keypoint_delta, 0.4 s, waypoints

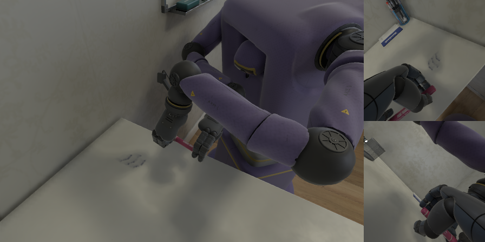R 73 463 373, -40 80 -45, -41 -59 -70, 30, tips 16 18 105, 26 63 107, 7 63 107. L -16 452 429, 19 89 42, 55 -45 70, 7, tips 17 -28 105, 26 -51 106, 7 -52 106. Camera 1295, 3 68 73, 100 -4 0

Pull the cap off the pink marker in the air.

R492494503510503497501497494t500500500i500499500m500500500 L514502490496504496504497506t504467483i500523487m500513494
